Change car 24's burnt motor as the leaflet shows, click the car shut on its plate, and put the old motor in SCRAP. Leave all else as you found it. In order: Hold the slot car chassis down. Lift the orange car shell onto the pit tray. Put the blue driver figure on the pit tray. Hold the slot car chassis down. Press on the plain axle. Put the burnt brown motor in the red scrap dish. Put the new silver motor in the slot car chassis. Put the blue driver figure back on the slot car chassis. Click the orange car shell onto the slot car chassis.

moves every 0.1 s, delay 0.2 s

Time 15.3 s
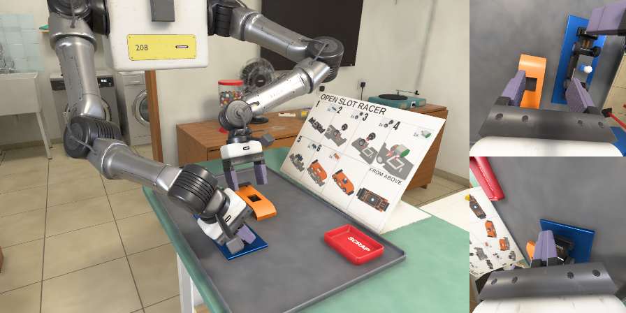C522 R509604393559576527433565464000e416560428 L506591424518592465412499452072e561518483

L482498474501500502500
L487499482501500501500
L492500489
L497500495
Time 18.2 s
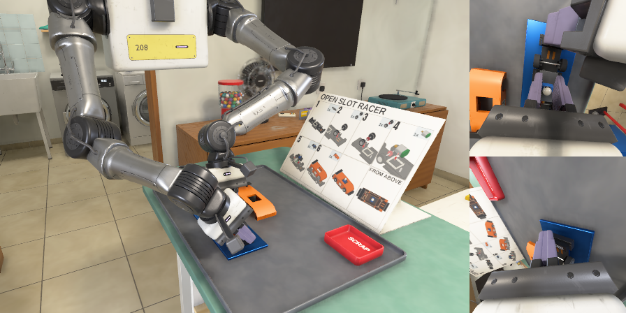C522 R509604393559576527433565464000e416560428 L497601410516593467412498453021e547525473

L500488501
L500488501
L500493500
L500497500
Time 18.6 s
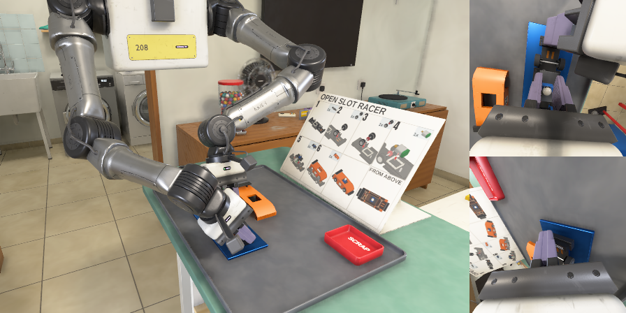C522 R509604393559576527433565464000e416560428 L497596410516593467412498453021e549522473

hold
hold
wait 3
L502495500
R499506501 L506491500498500501500
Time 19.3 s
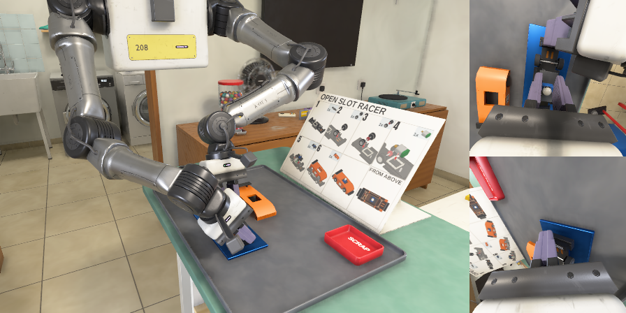C522 R509604393559576527433565464000e416560428 L497595410516593467412498453021e549522472

R499503501 L517493499494501502500
R499498502 L528498498491501503500
R497488505500500499500 L537499497488501504500
R495479508500501497500 L541500495487501504500
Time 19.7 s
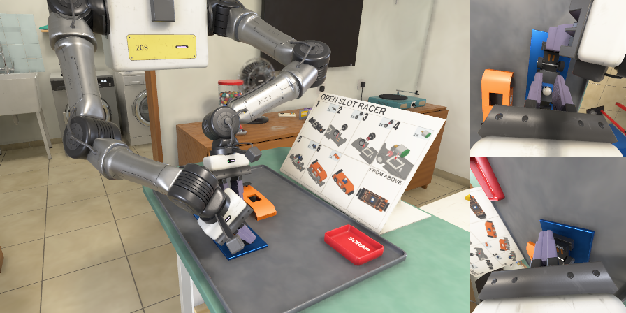C522 R509604393559576527433565464000e415560428 L503593409514591462412494454021e556520478

R492484512500502495500e483512511 L542502495486502504500
R490495516501502494500 L540506496487502504500
R491500515501502495500 L530517498490501503500
R495500509 L519524498493500501500
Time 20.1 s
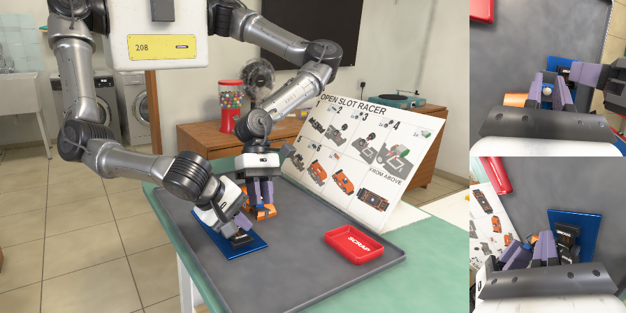C522 R506597397563573526436568465000e408565432 L520593407508583444411480458021e566521491

R497500502500500499500 L508524498
L502519499499500500500
L500512500
L500506501
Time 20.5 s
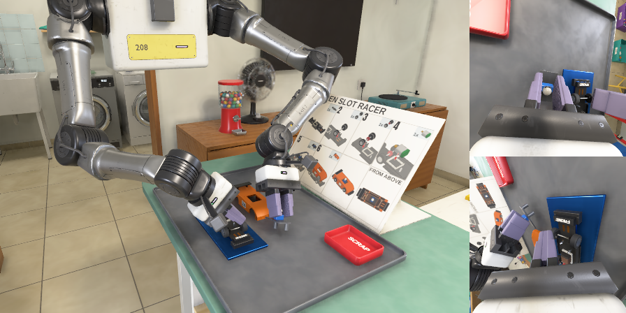C522 R504597401566570526438571466000e405567434 L528602407506578437412475461021e565528495

hold
hold
L500500500500500500515
hold
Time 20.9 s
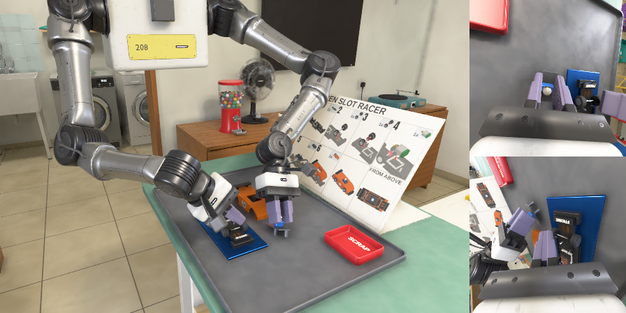C522 R504598401566570526438571466000e405567434 L528605407506578437412475460021e564529495

hold
hold
hold
hold
hold
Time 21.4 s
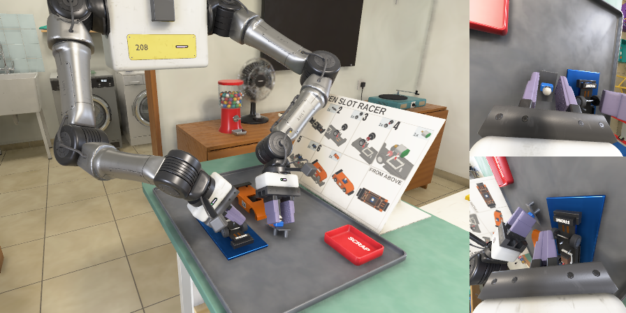C522 R504598401566570526438571466000e405567434 L528605407506578437412475460036e564529495

L500496500
L500489500
L499480500
L496474501502500500500
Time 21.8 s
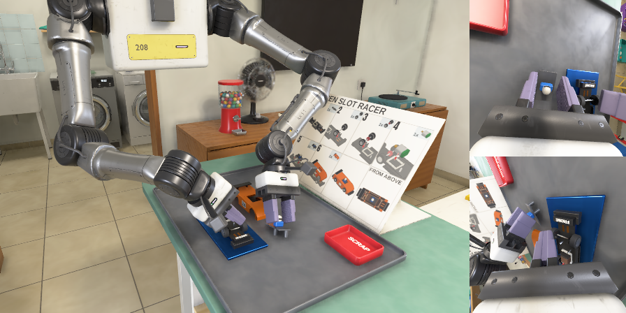C522 R504598401566570526438571466000e405567434 L527602407506578437412475461036e565527495

L484475503506500499500
L471480506509499497500
L462490508512499496500e485489471
L458498509514499496500
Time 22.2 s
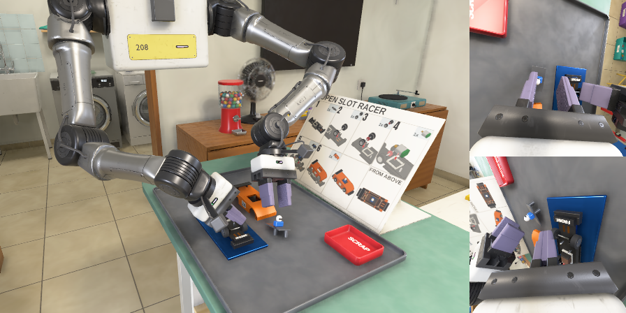C522 R504598401566570526438571466000e405567434 L521592408508582443412480458036e566521491

L458501510514499496500
L459502510514498496500
L465506509512498497500
L473510506509499498500
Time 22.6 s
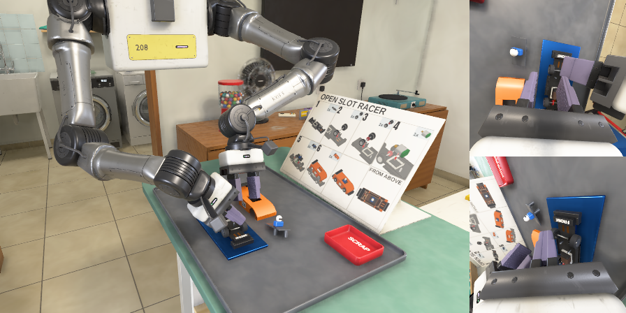C522 R504598401566570526438571466000e405567434 L503592412514591462412494453036e556519478

L485513504505500498500
L495513502
L499508501
L500503500
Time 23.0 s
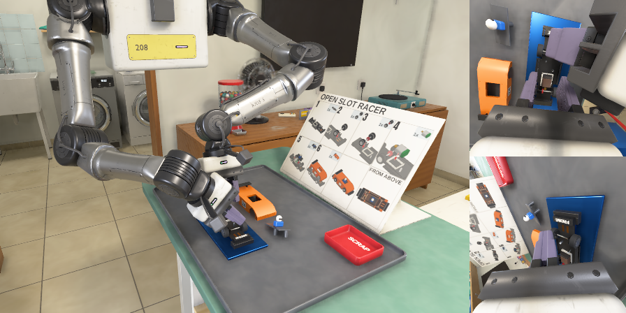C522 R504598401566570526438571466000e405567434 L495597414517594470412500453036e549523473

L500501499
hold
hold
R500505500 L499506500500500500489
R499510499 L499512499
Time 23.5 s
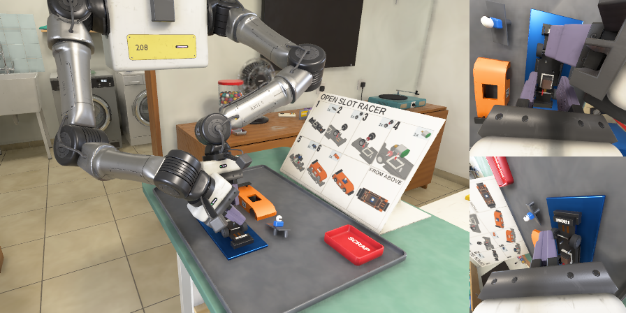C522 R504598401566570526438571466000e405567434 L495598414516594470412500453036e549523473

R499512500 L499515500
R500510500 L499514500
R500507500 L500510500
R500504499 L500505500
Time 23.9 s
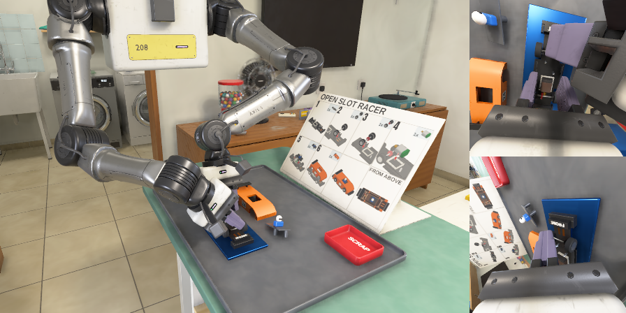C522 R504602401566570526438571466000e406567435 L495603414517594470412500453029e546526473

R500504500
R500504500
R500504500
hold
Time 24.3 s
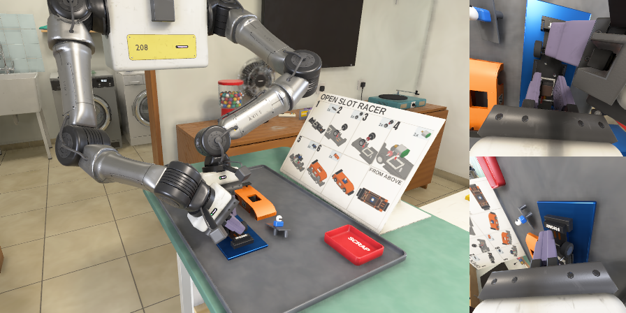C522 R504604401566570526438571466000e406567435 L495605414517594470412500453025e546527473

hold
R500503501
L500501500500500500475
hold
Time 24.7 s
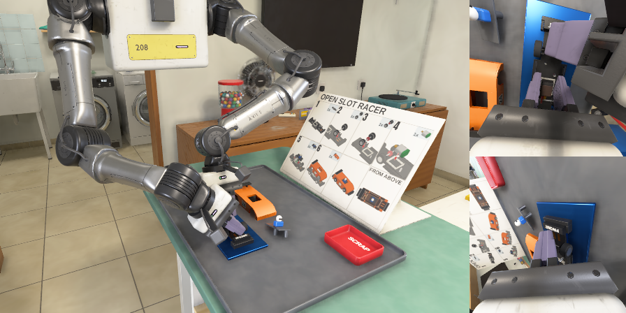C522 R504604400566570526438571466000e406567435 L495605414517594470412500453025e546527473

hold
hold
L500500500
hold
hold
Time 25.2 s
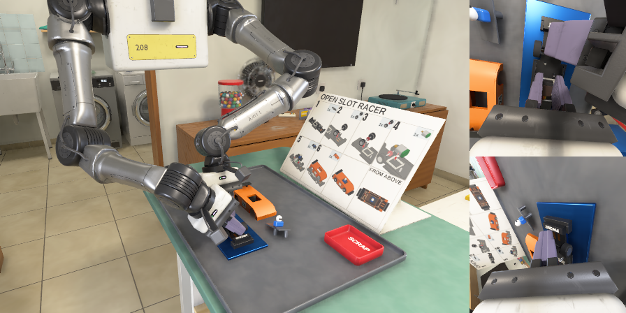C522 R504604400566570526438571466000e406567435 L495605414517594470412500453019e546527473

L500499500
L500498500
L500497500499500500500
L500497500
L500495500
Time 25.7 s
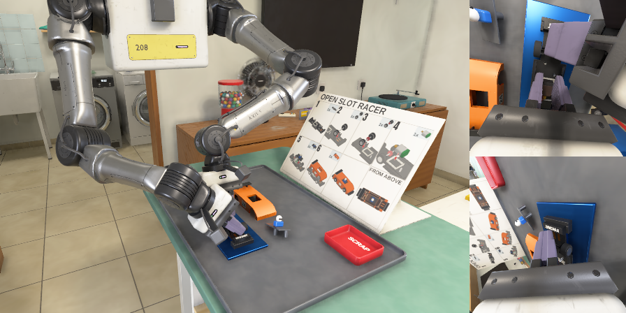C522 R504604400566570526438571466000e406567435 L495604414517594470412500453019e546527473

L500494500
L499496501501500500500
L499498501
hold
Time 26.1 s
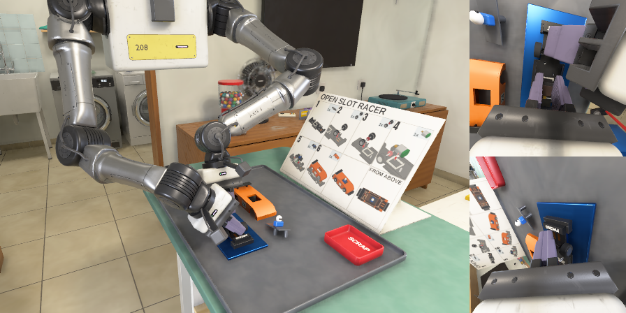C522 R504604400566570526438571466000e406567435 L495602414517594470412500453019e547526473

hold
L500500501
hold
L500499501
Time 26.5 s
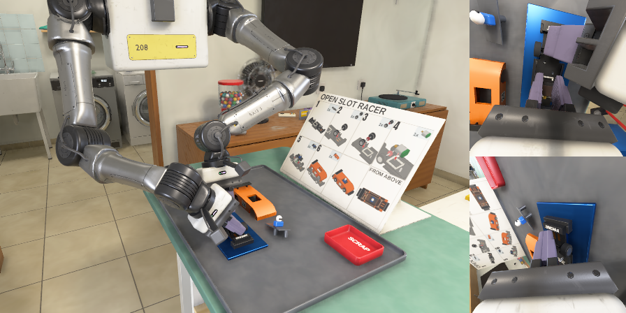C522 R504604400566570526438571466000e406567435 L495602414517594470412500453019e547526473

R499499501 L500493500
R499492501 L501487500
R497480500499500501500 L508480498
R493471498498500502500 L518476494
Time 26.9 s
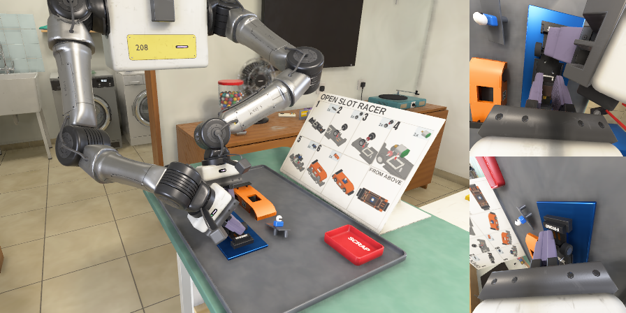C522 R504602401566570526438571466000e406567435 L495599414517594470412500453019e548524473

R479472494493500504500 L532484489500499500500
R464478491488499507500e469499493 L543495486500498500500
R454484492486498509500e464498494 L549500485500496500500
R452486492485499509500e459497494 L551501484501495502500
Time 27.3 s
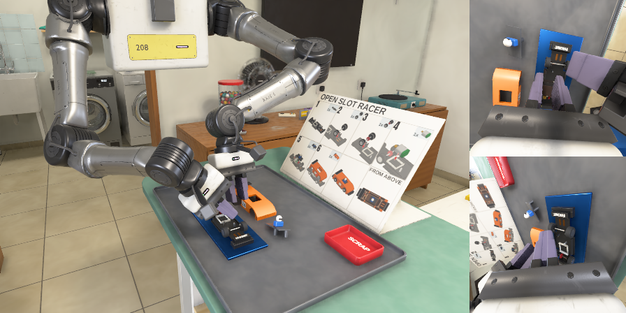C522 R495591398561577518433562460000e397566431 L507592410518593469412501453019e555518476

R453487489485499509500e460494493 L549501485500497500500
R454487489485499509500e462492493 L548500485499498499500
R456488490486499509500e464491494 L548499485499498499500
R459489491488499509500e467490495 L548499485
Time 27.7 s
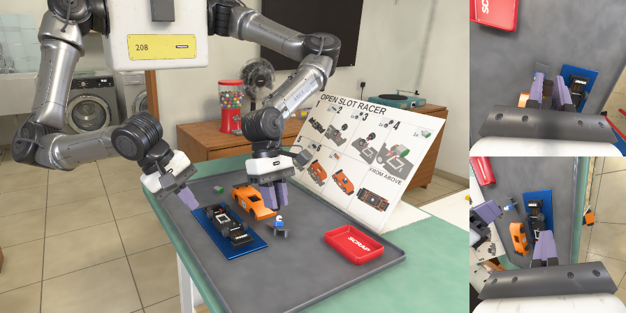C522 R474584393550587500427542447000e380564428 L529592404518594470415500448019e560515481

R466490492490499508500 L549499485500498500500
R474492494492500506500 L548501485499497499500
R483495496494500503500 L547505486
R489498498497500502500 L544511487500498500500
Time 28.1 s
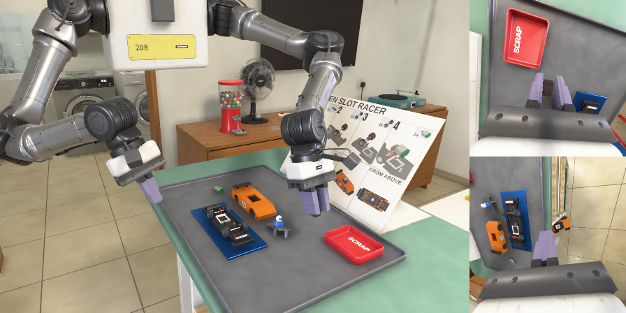C522 R459580390540590485423524441000e367560426 L551592397520594471417500445019e562514482

R495499499 L533521490500498500500
L520529493
L508529497
L501523500
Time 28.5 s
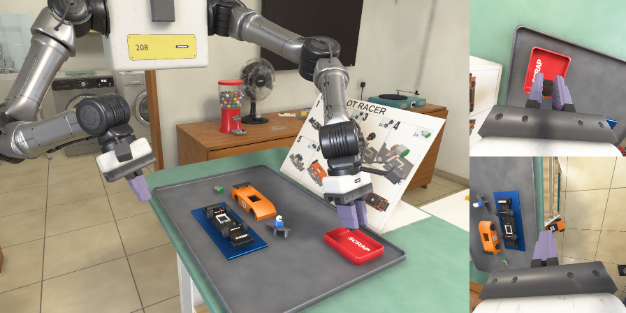C522 R456579389539591483423521440000e365559426 L566600393520594471418500443019e557520479

L499514500
R501500500499500500500 L500506500
L499502500
hold
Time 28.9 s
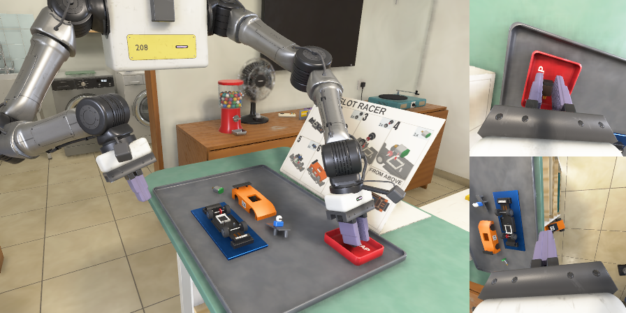C522 R456579389539591482423521440000e365559426 L567607393521593471418500443019e553525478

hold
L500500500
L500500500500500500515
hold
hold
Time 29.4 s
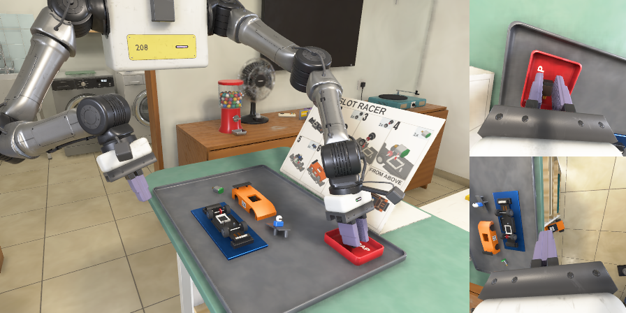C522 R456579389539591482423521440000e365559426 L567607393521593471418500443019e553525478

hold
hold
hold
L501499500
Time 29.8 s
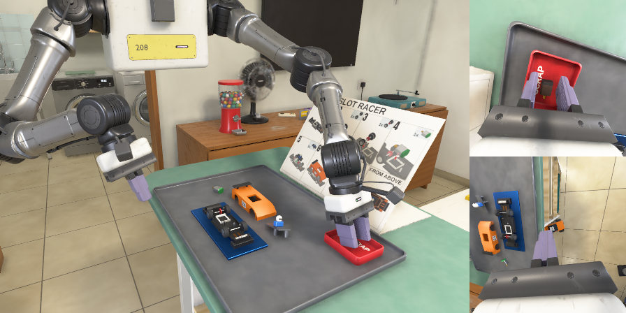C522 R456579389539591482423521440000e365559426 L567607393521593471418500443034e553525478

L501495500
L500488500
L498478501e513482504
L495470504500499500500
L487471513500498500500
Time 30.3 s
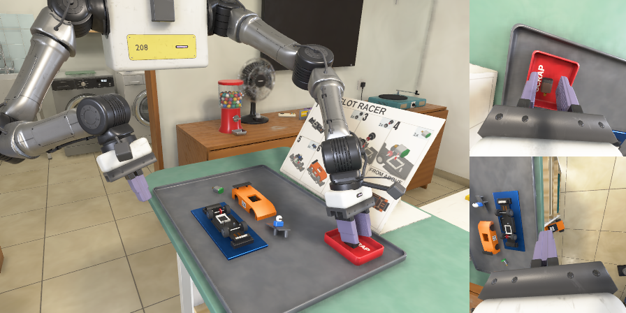C522 R456579389539591482423521440000e365559426 L566602393521593471418500443034e556521479

L475478522500497500500
L468488529501496500500
R499500500 L464496531501495501500
L463500532500495501500
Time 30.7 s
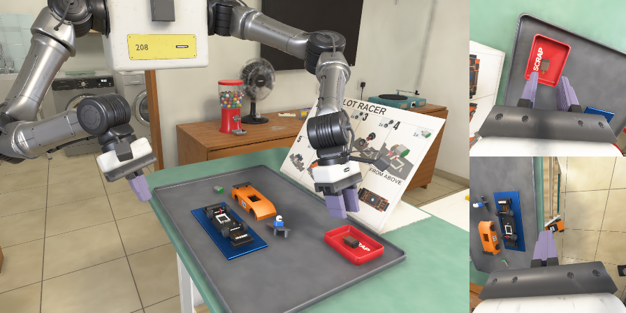C522 R456579389539590482423521440000e365559426 L557592401522593472420501440034e565513486

L463502533500496501500
L463502533501496500500e504502507
L464501532501495500500e502502504
L463500531500495501500
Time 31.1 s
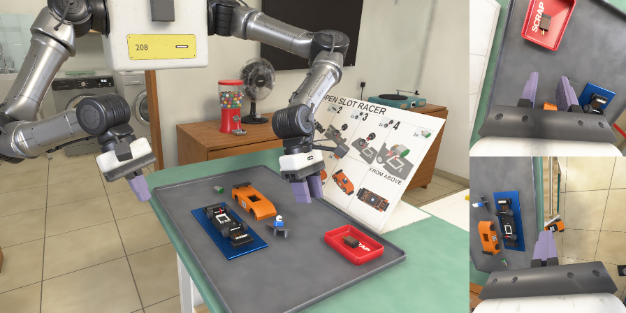C522 R456579389539591482423521440000e365559426 L540592416524593473425500434034e568514491

L463501532501495501500
L463501533501495500500
L463501532501496500500
L464501531500496501500
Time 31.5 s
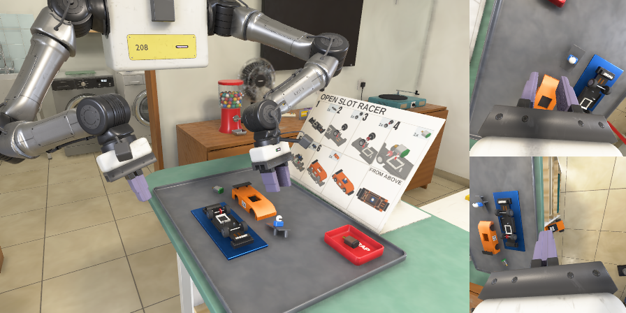C522 R456579389539591482423521440000e365559426 L524592430525594475430500429034e568517492

L464501532500495501500
L464501532501495500500
L463501532501496500500
L464501532500496500500
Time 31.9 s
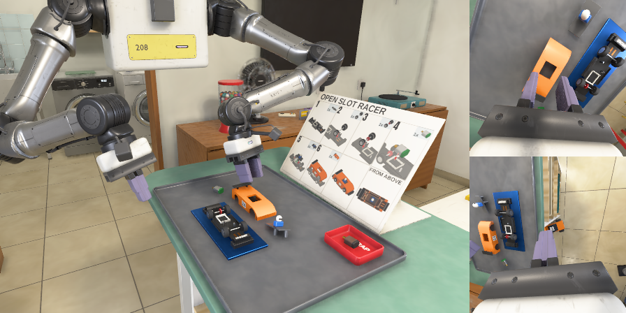C522 R456579389539591482423521440000e365559426 L508592443526594477435500424034e564524491

L465502531500495500500e482519491
L473511524501496500500
L482519516501498500500
L491520508
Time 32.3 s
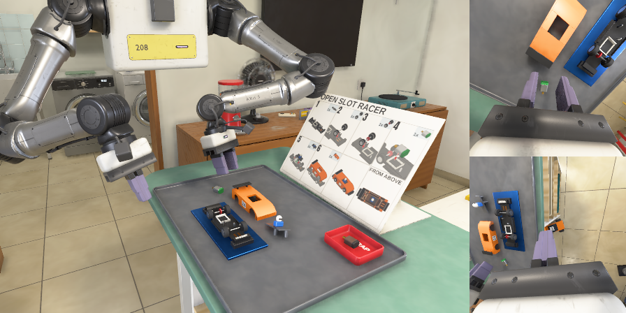C522 R456579389539591482423521440000e365559426 L493594456528594479440500420034e557532488

L497517503
L500510500
hold
hold
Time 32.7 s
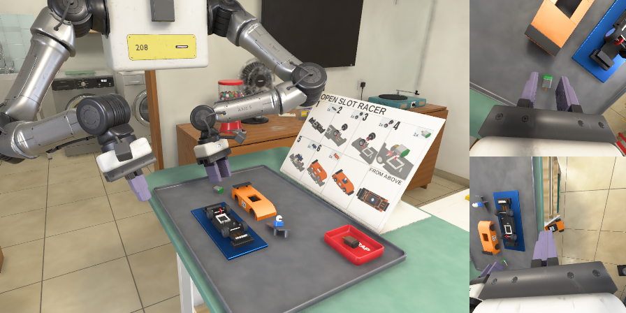C522 R456579389539591482423521440000e365559426 L491601458528594480441500419034e554537488

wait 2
L500507499
L499513499
L498515500
L499514500
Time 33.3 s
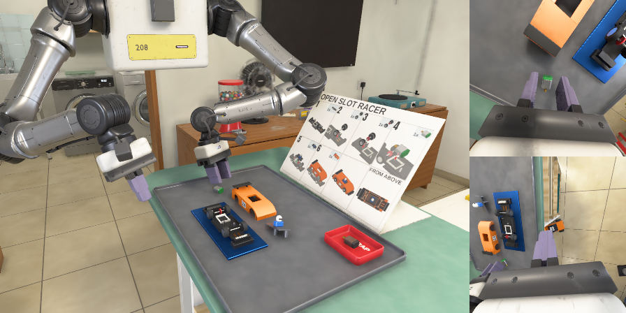C522 R456579389539590482423521440000e365559426 L491603458528594480441500420034e553538489

L500510499
L500505499
L500502500
hold
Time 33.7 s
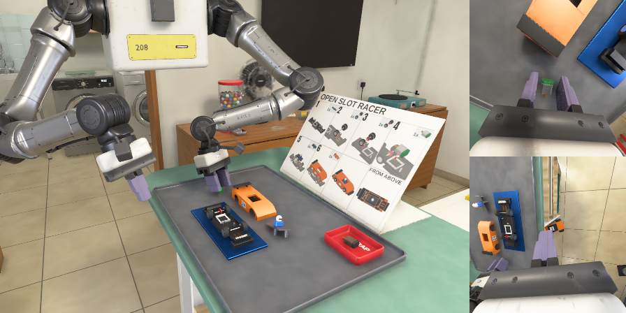C522 R456579389539591482423521440000e365559426 L490608458528594480441500420034e552540489

hold
L500500500500501500466
hold
hold
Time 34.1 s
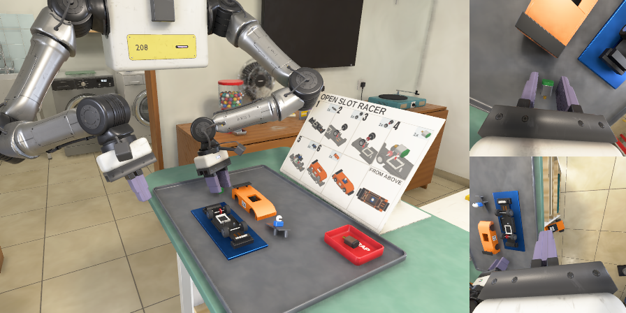C522 R456579389539591482423521440000e365559426 L490609458528594480440500420034e552540489

hold
hold
hold
hold
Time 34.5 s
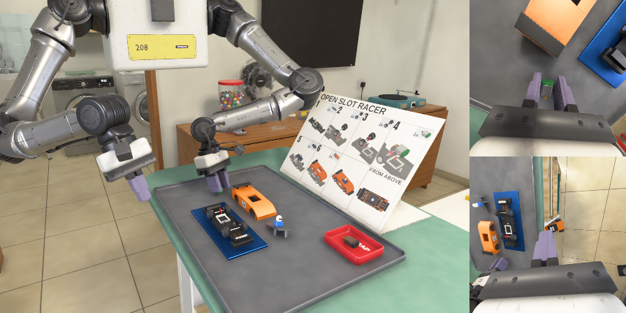C522 R456579389539591482423521440000e365559426 L490609458528594480440500420020e552540489

hold
L500498500
L500494500
L500486499
L500477498
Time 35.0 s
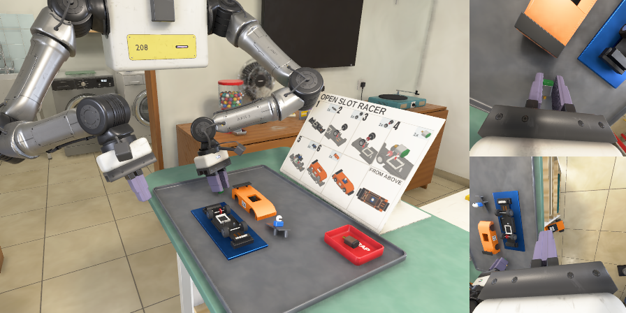C522 R456579389539591482423521440000e365559426 L490608458528594480440500420019e552540489

L501472491500502500500
L502473478500506500500
L504480466500509500500
L504490459500511500500
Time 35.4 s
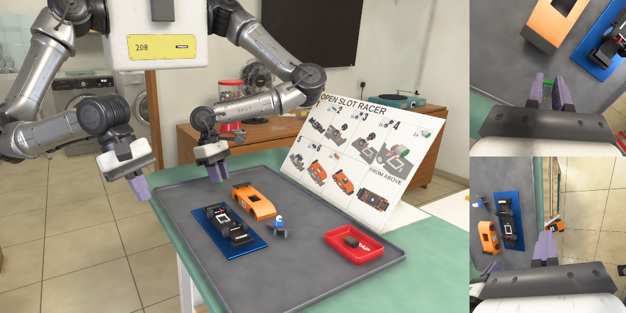C522 R456579389539591482423521440000e365559426 L490598455527594479438500422019e554533486

L504497456500513500500
L504500455500513500500
L504500455500513500500
L504499456499513500500
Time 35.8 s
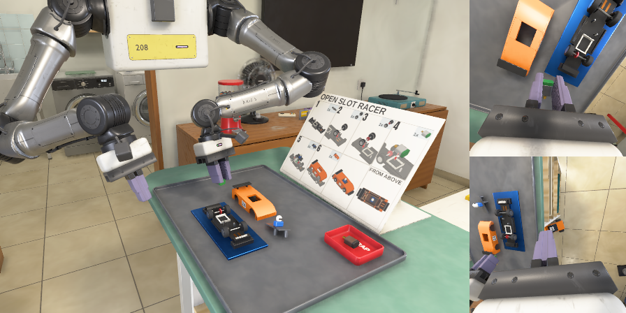C522 R456579389539591482423521440000e365559426 L493594437523594475425501434019e553526479

L504502460499511500500
L503507466500509500500
L502511477500507500500
L501513490
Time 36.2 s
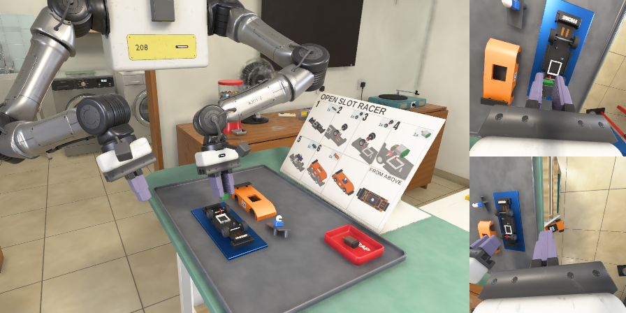C522 R456579389539591482423521440000e365559426 L495595418518594471414501448019e549523473

L501511499
L500506501
hold
hold
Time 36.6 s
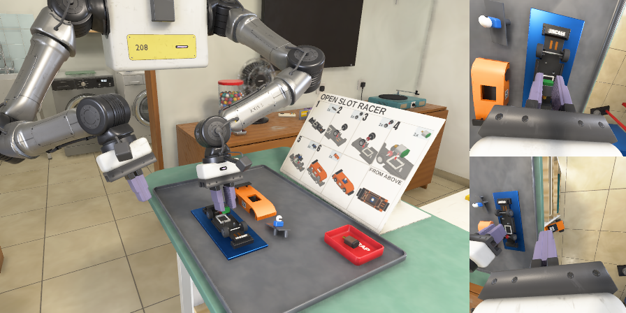C522 R456579389539591482423521440000e365559426 L495600414517594470412501452019e548524473

hold
hold
L499504500
L498507500500500501500
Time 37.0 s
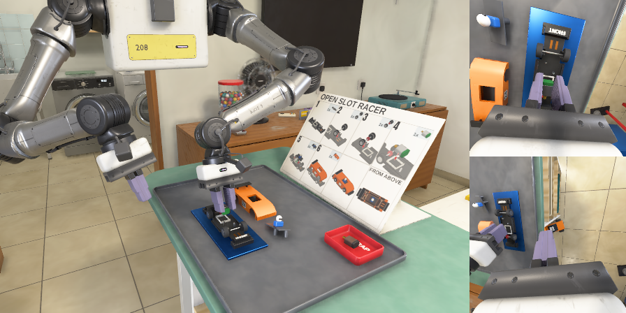C522 R456579389539591482423521440000e365559426 L495600414517594470412501452019e548525473

L499507500
L500505500
L500505500
L500505500
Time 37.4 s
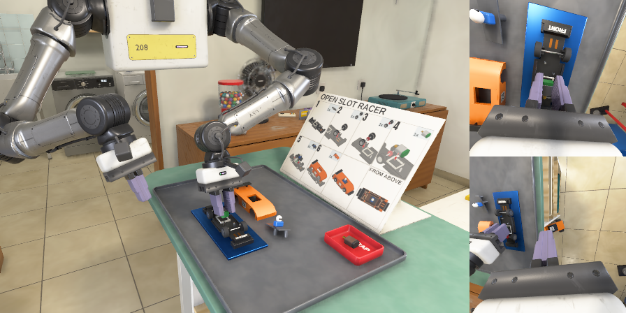C522 R456579389539591482423521440000e365559426 L495602414516594470412500452019e547526473

L500504500
L500503500e498498497
L500504500e498499498
L500505500
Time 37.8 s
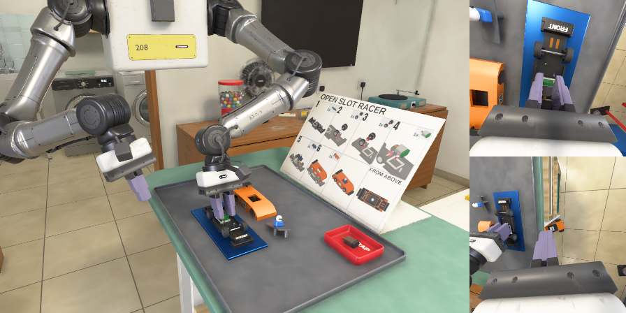C522 R456579389539591482423521440000e365559426 L495604414516594470412500452019e546527473

L501506500
L501508500
L501509500
L501509500
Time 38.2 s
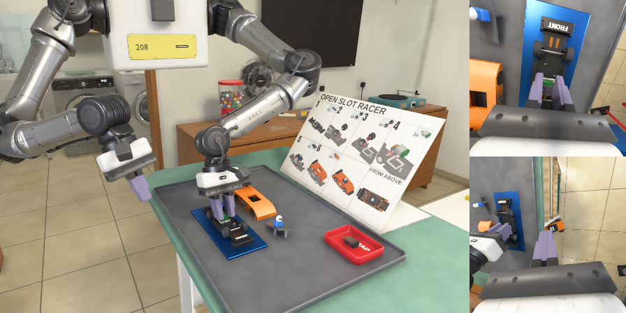C522 R456579389539590482423521440000e365559426 L495605414516594470412500452019e546527473

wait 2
L501505500
L501502500
L500500500
L500498500
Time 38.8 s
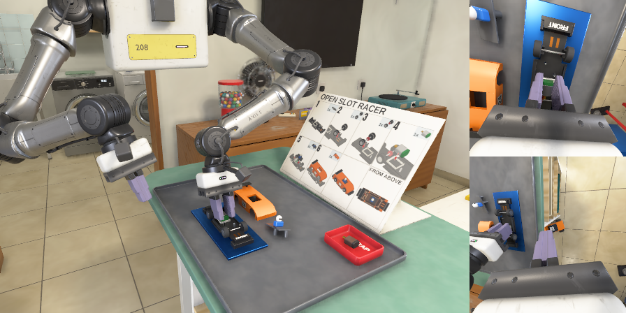C522 R456579389539591482423521440000e365559426 L495605414516594470412500452019e546527473

hold
hold
hold
L501502500
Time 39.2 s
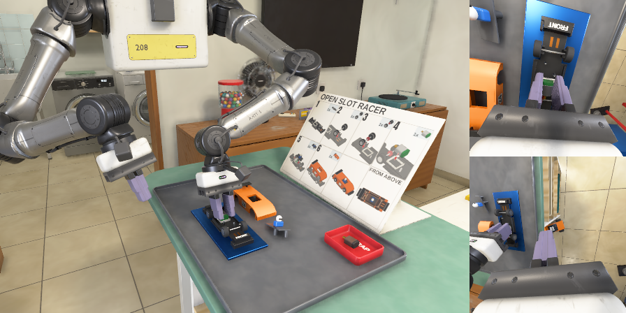C522 R456579389539591482423521440000e365559426 L495604414516594470412500452019e546526473

L501503500
L500502500
hold
hold
L500502500500500500510
L500502500500500500505
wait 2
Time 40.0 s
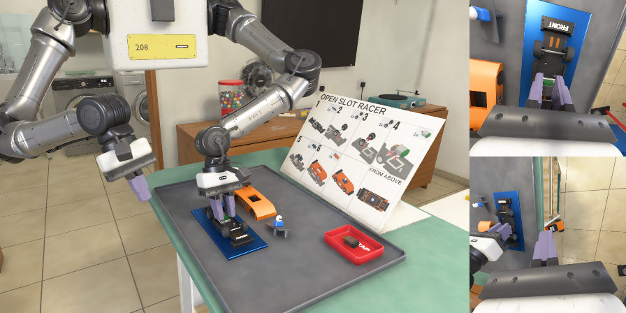C522 R456579389539591482423521440000e365559426 L495605414516594470412500452019e546527473

hold
L500500500
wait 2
L500495500
L500489500
